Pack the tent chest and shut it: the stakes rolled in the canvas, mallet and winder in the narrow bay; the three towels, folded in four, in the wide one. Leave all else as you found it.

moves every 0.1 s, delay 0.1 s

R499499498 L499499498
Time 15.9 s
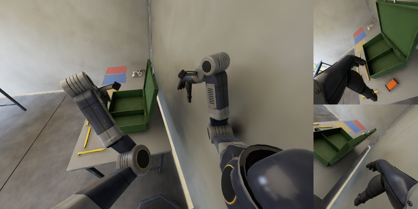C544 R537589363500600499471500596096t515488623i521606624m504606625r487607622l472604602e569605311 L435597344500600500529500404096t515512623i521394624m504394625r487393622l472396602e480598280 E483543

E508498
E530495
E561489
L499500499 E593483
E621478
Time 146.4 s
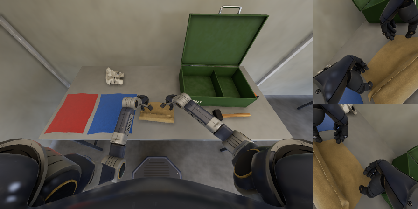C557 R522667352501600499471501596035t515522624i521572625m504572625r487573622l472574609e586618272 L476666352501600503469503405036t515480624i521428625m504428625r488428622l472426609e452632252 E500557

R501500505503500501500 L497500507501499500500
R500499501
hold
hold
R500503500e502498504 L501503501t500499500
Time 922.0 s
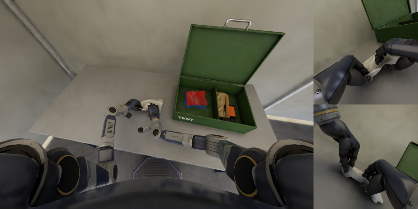C557 R486673348482573565492433574015t514532624i521562626m504562626r487562622l472564610e567625272 L468672350544589514463532413000t517463626i519448626m504449626r487453622l472451610e444633245 E500557

R508500497501501499500
R509500497502502499500
R509500497502502499500
R508500497502501498500
R509499497
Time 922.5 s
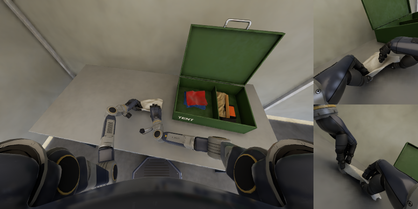C557 R491673347486572568492431572015t515532624i521562626m504562626r487562622l472564610e569625270 L468672350544589514463532413000t517463626i519448626m504449626r487453622l472451610e444633245 E500557

R508499497501501499500
R508500498501502499500
R507500498502501499500
R507500498502501499500
R508499498
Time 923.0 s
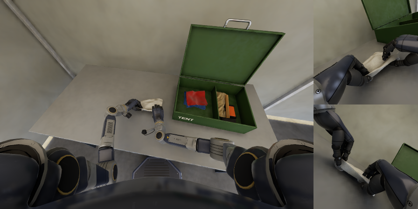C557 R495673346488570570493429570015t515532624i521562626m504562626r487562622l472564610e571625269 L468672350544589514463532413000t517463626i519448626m504449626r487453622l472451610e444633245 E500557

R507499497501501500500
R505499498
R504500498
hold
hold
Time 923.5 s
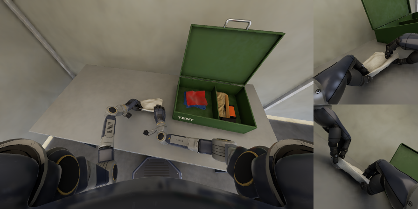C557 R498673346489570571493428569015t515532624i521562626m504562626r487562622l472564610e573625268 L468672350544589514463532413000t517463626i519448626m504449626r487453622l472451610e444633245 E500557

hold
R500500500t500501500i500499500m500499500r500499500l500499500
R500500501t500502500i500497500m500498500r500498500l500498500
R501500500t501506499i500496499m500498499r500494500l500493500
R501501500t502513496i499493497m500496498r500494500
R501501499t502518494i499491497m500495498r500495500l501495500
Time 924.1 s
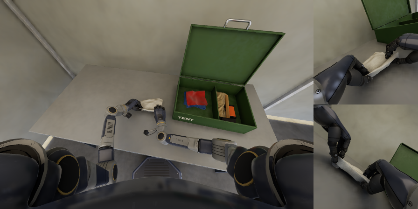C557 R498674346489570571493428569009t515535624i521559625m504560625r487558622l472560610e573625268 L468672350544589514463532413000t517463626i519448626m504449626r487453622l472451610e444633245 E500557

hold
R501501498t501511496
Ri500492498m500497499r500499500l500499500
R500501498t501511496m500496499r500498500l500498500
R500500498i500492497
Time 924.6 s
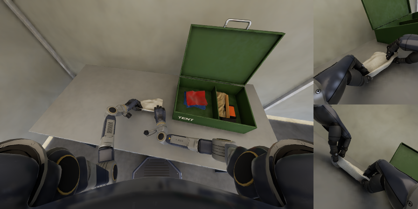C557 R498674346489570571493428569001t516541622i521557625m504557624r487554622l473556610e573625268 L468672350544589514463532413000t517463626i519448626m504449626r487453622l472451610e444633245 E500557

Rt501513495i500492497
Ri500491497m501496499r500499499l500499500
hold
Ri499491497
Rm500496498r500499500l500499500
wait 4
R501498499 L500498500
R501495500499499500500 L500496500501500501500
R501493501497499500500 L501494500
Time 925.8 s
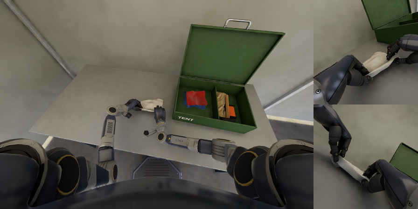C557 R498674346489570571493428569001t516541623i521557625m504556624r487552621l473554610e573625268 L468672350544589514463532413000t517463626i519447626m504449626r487453622l472451610e444633245 E500557

R501492500497499501500 L501493500500499501500
R501491501497499501500 L501492501500499501500
R501490502496499501500 L501491502501500501500
R500489502496499501500 L501490502501500501500
R500489501496499501500 L501490502
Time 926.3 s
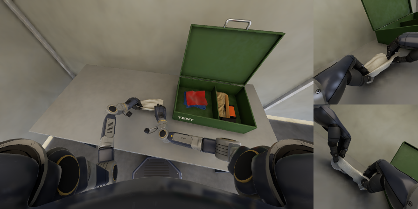C557 R498670347486574566493433574001t516541623i521557625m504556624r487552621l473554610e578623268 L468668351542589516463533413000t517463626i519447626m504449626r487453622l472451610e444633246 E500557

R501489502496499501500 L501491502501500501500
R502488503497499501500 L501490502
R502487503496499501500e507494506 L501489503500499501500
R501487504495499501500 L501488504500499502500
R501486505496499501500 L501487505
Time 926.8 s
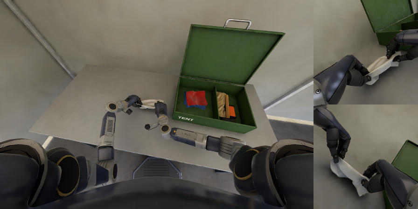C557 R499664348484579559492439579001t516541623i521557625m504556624r487552621l473554610e581621270 L469663353540590517463532413000t517463626i519447626m504449626r487453622l472451610e444633247 E500557

R501486505496499501500 L501486505501500501500
R502485506495499501500 L502487505501499501500
R502486505495499501500 L502487505501499501500
R501487505496500501500t501514495 L501488504501500501500
R501488504496500501500 L501489504501500501500
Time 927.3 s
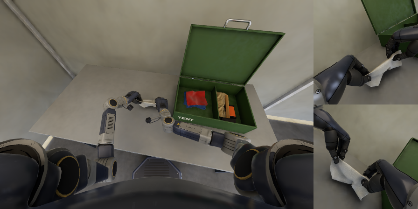C557 R499657351481584552492446584001t516541623i521557625m504556624r487552621l473554610e584618273 L469656357538591518463533413000t517463626i519447626m504449626r487453622l472451610e443632250 E500557

R501490503497500501500 L501491503
R500492502498500501500i499490497m500496499r500499500 L501493502500500501500
R500496501
Rl500499500 L500498500
Rt501515494i500490496m500495498r500499500
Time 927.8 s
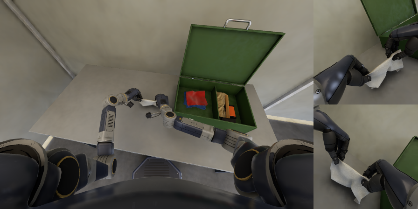C557 R499653353480585548493450586000t516540623i520556625m504555625r487551622l473553610e584617275 L469653358536591519463533413000t517463626i519447626m504449626r487453622l472451610e442632252 E500557

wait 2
R500499499
hold
R501497499499499500500 L501497499
R502493500 L501494499500499500500
R503490502498499500500 L502490500500498501500
R503488503497499500500 L503488500
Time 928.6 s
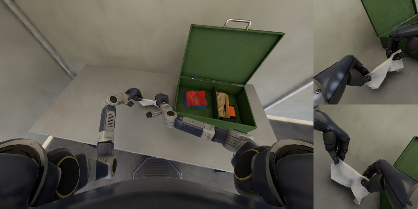C557 R500651353480586547492451587000t516540623i521556625m504555625r487551622l473553610e586615276 L470651358536591519464532413000t517463626i519447626m504449626r487453622l472451610e442632252 E500557

R504485503497499500500 L504485501500499501500
R504483502497499501500 L504484501500498501500
R505482503497498501500e509486512 L504483501499498501500
R505482503496498500500 L505482501499498500500
R505481504496498500500 L505481501500498500500
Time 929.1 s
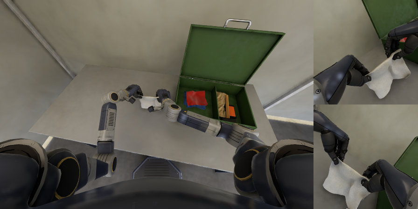C557 R502644355478588542490456589000t516540623i521556625m504555625r487551622l473553610e589611280 L471644359534592519466531411000t517463626i519447626m504449626r487453622l472451610e442632255 E500557

R506481504496498501500 L505482501499498501500
R506481504496498501500 L505481501499498501500e494497512
R506481504496498500500 L506482501
R506481504496498500500 L505481501499498501500
R507481505496498500500e510478511 L506481501
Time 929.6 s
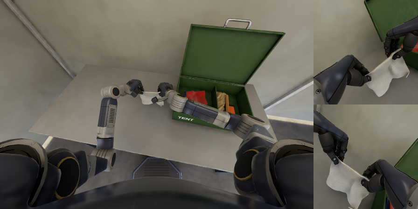C557 R505633358476591533487463592000t516540623i521556625m504555625r487551622l473553610e594600287 L475633360532593519469529410000t517463626i519447626m504449626r487453622l472451610e440630261 E500557

R508480505496497500500e511476510 L508479502498498500500
R509478505496496501500e512473509 L508478503498498500500
R509477505496496501500 L509477503498498501500
R509477505496497500500 L509478502498498501500
R509478505496497500500 L508478502498499501500
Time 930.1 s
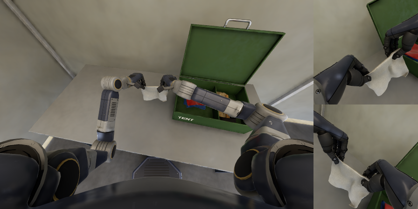C557 R509622360473593524481471594000t516540623i521556625m504555625r487551622l473553610e600586291 L479622362530594517472525407000t517463626i519448626m504449626r487453622l472451610e439627271 E500557

R509479505496496500500 L508479502498499501500
R508480505496496500500 L508481502498498500500
R508482505496497501500 L507482502
R507485503497498501500e504482502 L505485501499499500500
R505488502498498500500 L505488500499499501500
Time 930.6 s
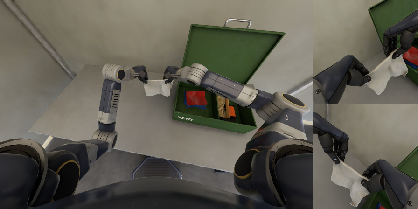C557 R513611363471595515476478594000t516540623i521556625m504555625r487551622l473553610e604575293 L483611364529595514474522406000t517463626i519447626m504449626r487453622l472451610e440622280 E500557

R503492501 L503492500
R501496500
hold
hold
hold
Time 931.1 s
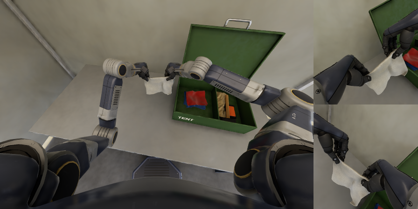C557 R515609364471595513474479594000t516540623i521556625m504555625r487551622l473553610e605573293 L484609364528595514475521406000t517463626i519448626m504449626r487453622l472451610e440621282 E500557

hold
hold
hold
R500499498
hold
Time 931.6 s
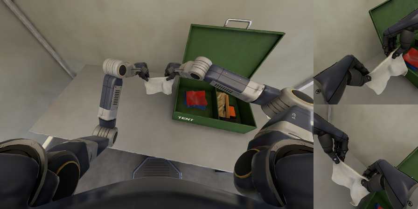C557 R515609364471595514474479594000t516540623i521556625m504555625r487551622l473553610e605573293 L484609364528595514475521406000t517463626i519448626m504449626r487453622l472451610e440621282 E500557

hold
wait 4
B500499499
B499491495
B498479489
L503499498 B496466483
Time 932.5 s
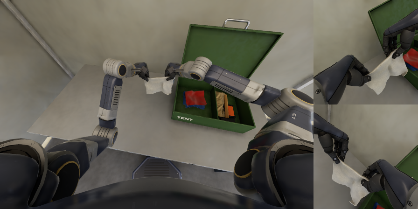C557 R515609364472595513474479594000t516540623i521556625m504555625r487551622l473553610e606573293 L485609364529595514475521406000t517463626i519448626m504449626r487453622l472451610e441621282 E500557

B494455477
B493447472
B493444470
B493444470
B493447472
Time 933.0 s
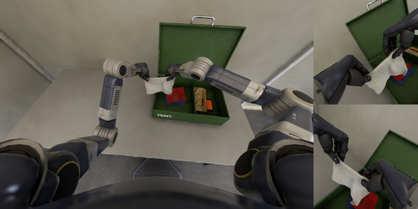C557 R514609364471595513474479594000t516540623i521556625m504555625r487551622l473553610e604573293 L484609364528595514475521406000t517463626i519448626m504449626r487453622l472451610e439621282 E500557

B494453476
B496463481
B497474486
B499487493
hold
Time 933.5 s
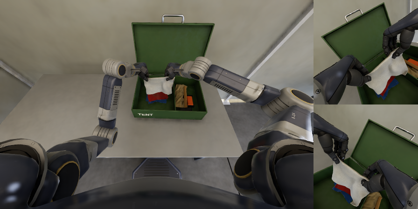C557 R513609364471595514474479594000t516540623i521556625m504555625r487551622l473553610e602573293 L483609364528595514475521406000t517463626i519448626m504449626r487453622l472451610e438621282 E500557

hold
hold
hold
hold
hold
